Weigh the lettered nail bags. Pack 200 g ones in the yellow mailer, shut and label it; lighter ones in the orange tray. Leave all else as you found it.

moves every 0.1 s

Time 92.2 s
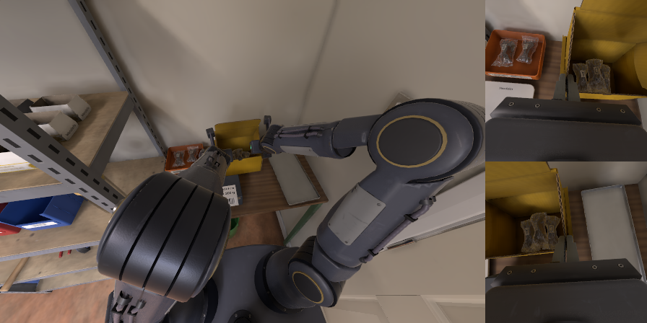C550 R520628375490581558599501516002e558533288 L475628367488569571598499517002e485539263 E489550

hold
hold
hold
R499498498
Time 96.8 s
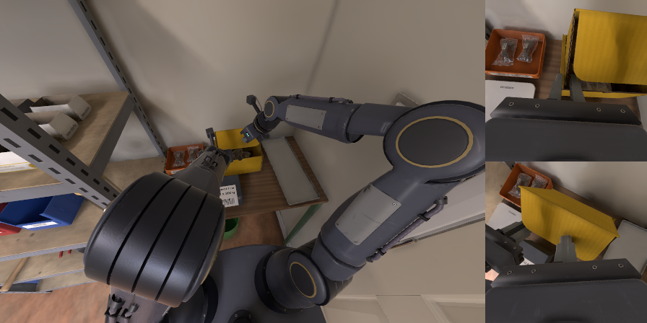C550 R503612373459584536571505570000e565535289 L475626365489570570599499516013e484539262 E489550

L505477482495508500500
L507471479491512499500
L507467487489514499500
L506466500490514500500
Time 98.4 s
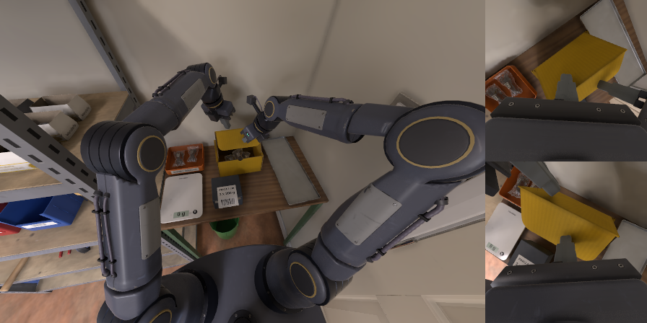C550 R503612372459584536571505570000e565534288 L486606386526594521586488451000e454547297 E489550

hold
hold
hold
R500506497500500501500 L501503494501500501500
R500513495501500501500 L502506489502500502500
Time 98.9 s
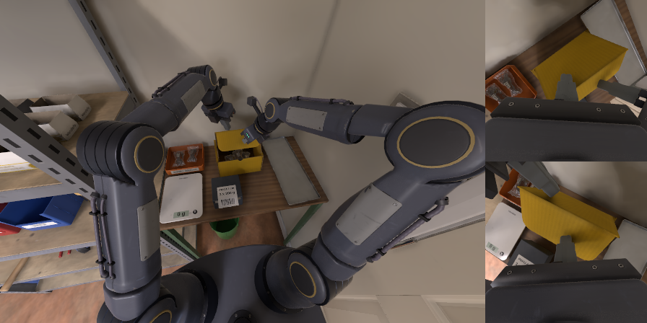C550 R503613372458583536571506570000e565534288 L486607384525594522587489451000e454547296 E489550

R501518494501500501500 L503508485
R501520495502500501500 L502509485502499501500
R500520496 L502511486503499501500e503490486
R500519496501500501500 L502512486503499501500
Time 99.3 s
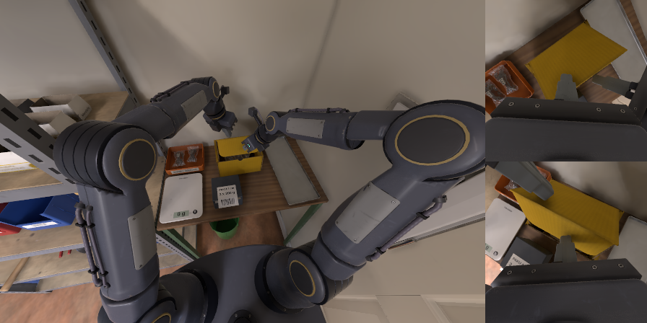C550 R504621370457582538571505570000e566535289 L488612379523594526587492452000e454542290 E489550

R500517495501500501500 L502513486502499501500
R501516495501501501500 L501513487502499501500
R501513495 L501513489502500501500
R502509494 L501513490502500501500
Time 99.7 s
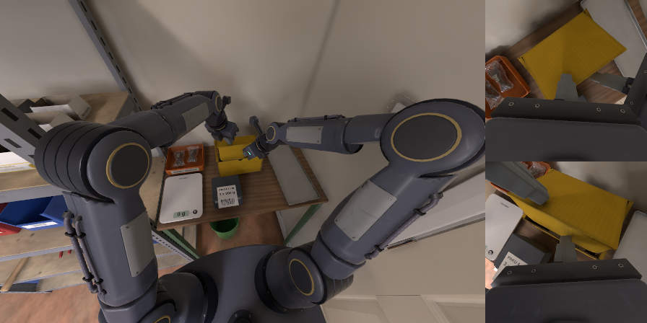C550 R504628367456581538571506570000e566536291 L488617374521593529588495452000e455540285 E489550

R507501491502501499500 L501513491502499501500
R514493488503503497500 L500515490
R523485485503505497500 L500516491502499501500
R529481485503507498500 L500517492502500501500
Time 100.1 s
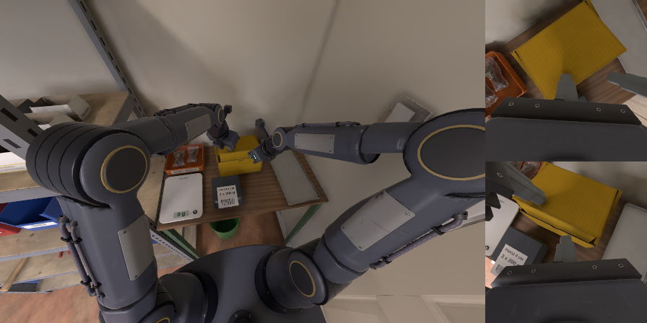C550 R512624362460581544575501566000e569534283 L489624371520592533589497454000e455539283 E489550

R527482489501506498500 L500517493502500501500
R520486494500504499500 L500517494502499501500
R510492498 L500516496
R503498499500501500500 L500513498501500500500
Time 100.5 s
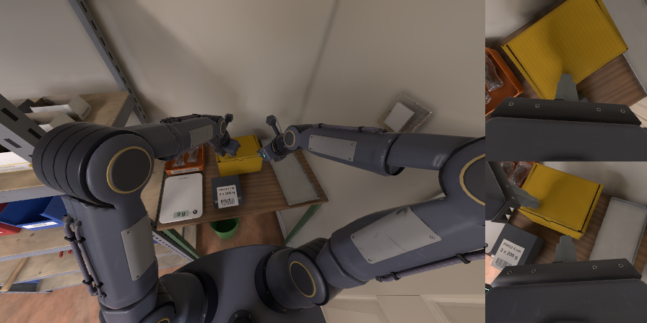C550 R519620360464581546578500562000e573533273 L489631370519592535589499454000e456539284 E489550

L500510499501500500500
L499507499
hold
L499500499
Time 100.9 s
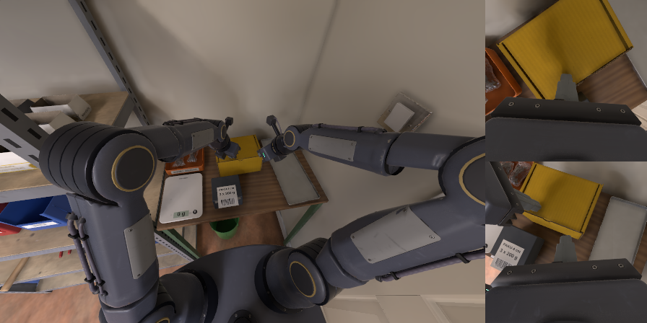C550 R519620360464581546579500562000e573533273 L489633370519591536589500454000e457539284 E489550

L499493499
L499485498501500500500
L500475498
L499470497
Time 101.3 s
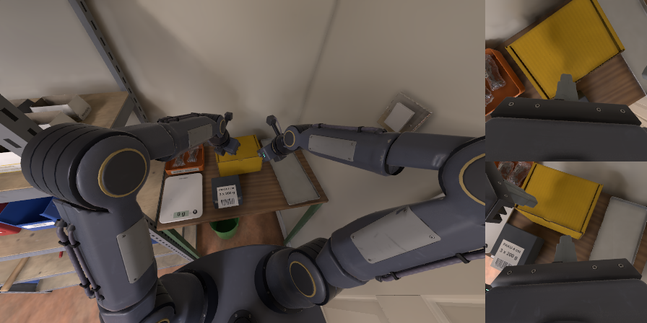C550 R519620360464581546579500562000e573533273 L489626369519591537589500454000e456538282 E489550

L499478498
hold
hold
hold
hold
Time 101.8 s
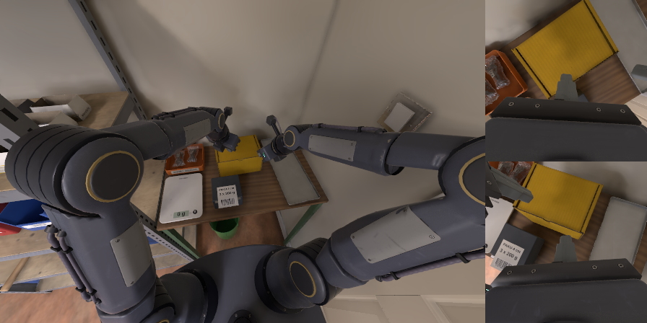C550 R519620360464581546579500562000e573533273 L489622369519591536589500454000e455537280 E489550

hold
hold
hold
hold
hold
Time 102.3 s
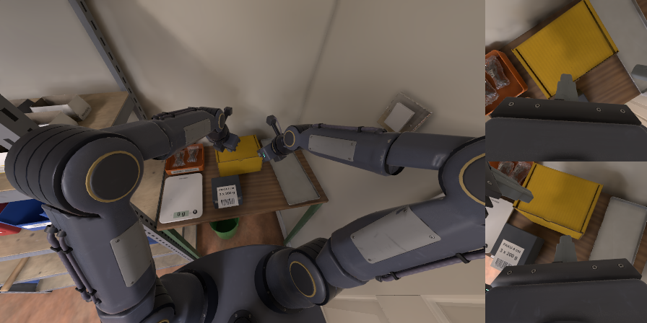C550 R519620360464581546579500562000e573533273 L489622369519591537589500454000e455537280 E489550

hold
B498501503
B492504513
B481508530
B470512547
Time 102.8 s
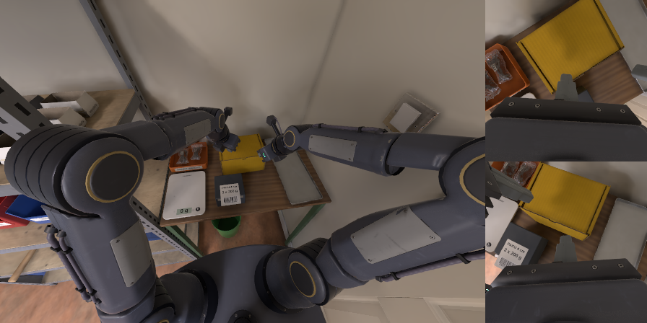C550 R519620360464581546579500562000e572533272 L489623368518591536589500454000e454537278 E489550

B462514559
B459516565
B457516568
B461515562
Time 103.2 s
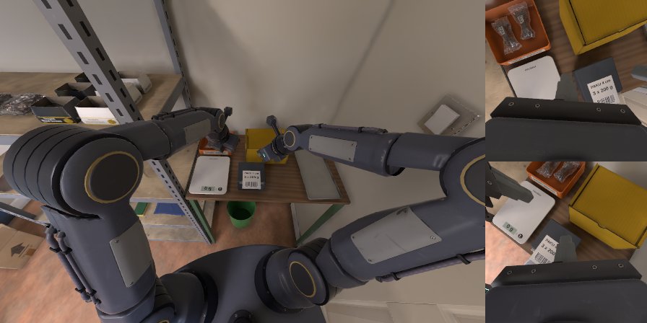C550 R519620360464581546579500562000e573533273 L489622369519591537589500454000e455537280 E489550

B466513554
B475510540
B486506522
hold
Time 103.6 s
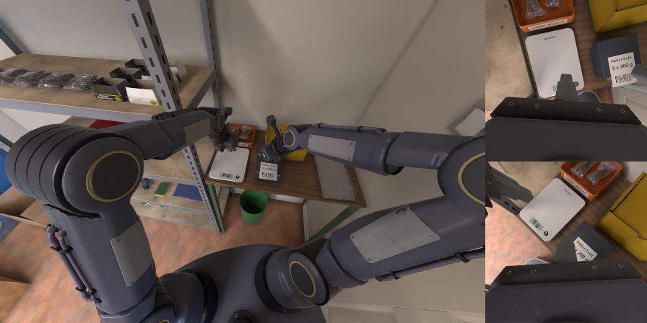C550 R519620361464581546579500562000e573533275 L489622370519591537589500454000e455537281 E489550

hold
hold
hold
hold
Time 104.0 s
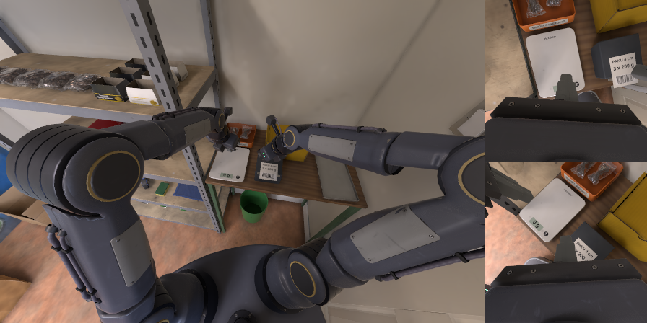C550 R519620361464581546579500562000e573533273 L489622369519591536589500454000e455537280 E489550

hold
hold
hold
R510500506500500500513 L502494493500498497529
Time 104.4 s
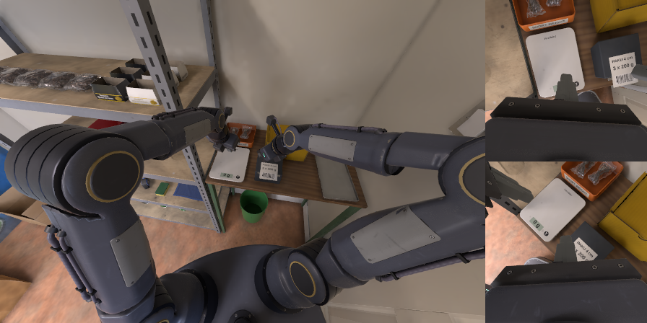C550 R519620361464581546579500562000e573533273 L489622369519591537589500454000e455537280 E489550

R522500513500499500500 L506488487500495494500
R534501521498496497500 L508485484501491491500
R542502526496492494500 L509485483501488488500
R547502528494488492500 L509485484500487487500
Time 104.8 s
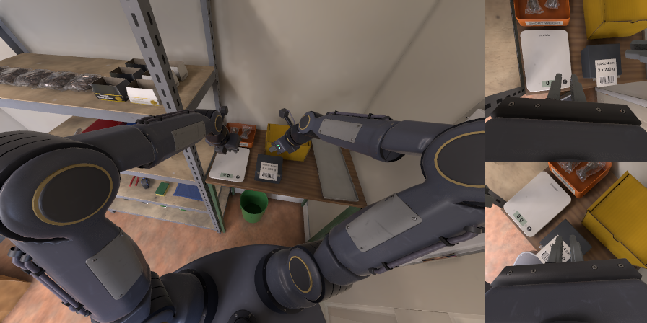C550 R535621371465585540573499568013e572534279 L493616363527587541594486468024e452534273 E489550

R548502528493486491500 L509486484500487487500
R547502527493485491500 L511490483500488487500
R548502528493485490500 L513494481500487486500
R548502528493485490500 L515500482501487486500
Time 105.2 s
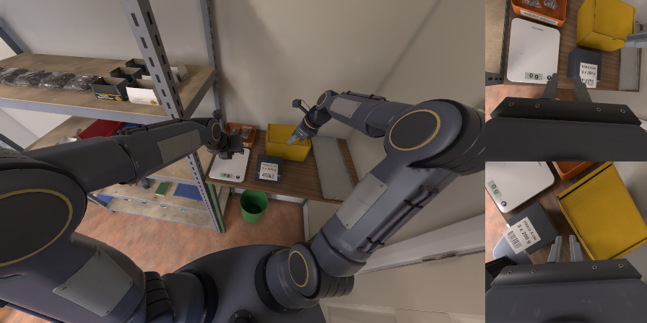C550 R556622383470593523556498583013e572538294 L498613356535581547594468486029e448531265 E489550

R548501528493485490500 L516504484501487486500
R548501528494487492500 L515506485500487487500
R548501529496490493500 L515508486500487487500
R545500529498495496500 L515509487501488487500
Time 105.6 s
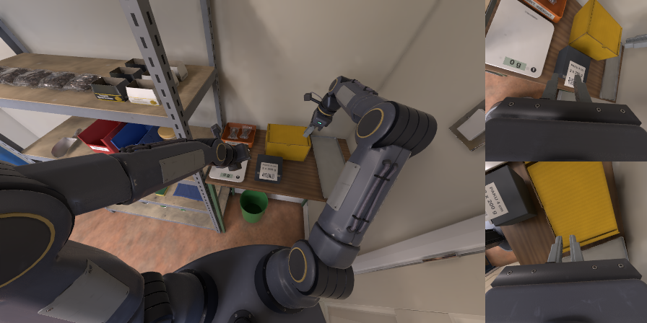C550 R576623395477597510541500591013e573549312 L505616350540573555587450503029e449530260 E489550

R542499528 L514511487501488486500
R533499522 L514511488501487486500
R523499516501500499500 L513512489500487486500
R512498508 L513512488500487487500
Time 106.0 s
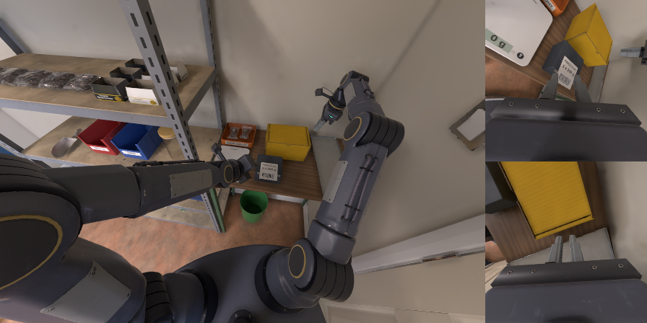C550 R589623404478597509540500592013e577562323 L511621345543564563573434518029e450530261 E489550

L512513489500487487500
L512512489501488487500
L512513490501488486500
L512513491501488486500
